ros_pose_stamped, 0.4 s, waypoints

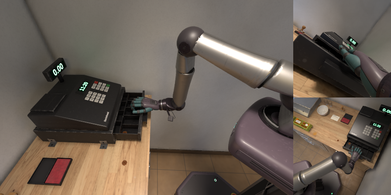R 584 188 57, 50 50 -71, 50 51 70, 0, tips 65 96 80, 23 80 105, 5 84 111, -13 78 106, -32 69 91. Camera 139 496 651, 57 -49 -66, -67 -74 -2
pose: {position: {x: 0.5836, y: 0.1879, z: 0.0568}, orientation: {x: 0.352, y: 0.855, z: 0.351, w: 0.146}}
gripper: {position: 0.0000}
thumb: {thumb_x: 0.0647, thumb_y: 0.0957, thumb_z: 0.0795}
index: {index_x: 0.0226, index_y: 0.0803, index_z: 0.1053}
middle: {middle_x: 0.0045, middle_y: 0.0839, middle_z: 0.1108}
ring: {ring_x: -0.0135, ring_y: 0.0783, ring_z: 0.1055}
little: {little_x: -0.0317, little_y: 0.0689, little_z: 0.0911}

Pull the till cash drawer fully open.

pose: {position: {x: 0.5497, y: 0.1541, z: 0.0386}, orientation: {x: 0.354, y: 0.860, z: 0.339, w: 0.142}}
index: {index_x: 0.0226, index_y: 0.0801, index_z: 0.1053}
middle: {middle_x: 0.0045, middle_y: 0.0838, middle_z: 0.1108}
ring: {ring_x: -0.0135, ring_y: 0.0781, ring_z: 0.1055}
little: {little_x: -0.0318, little_y: 0.0689, little_z: 0.0911}
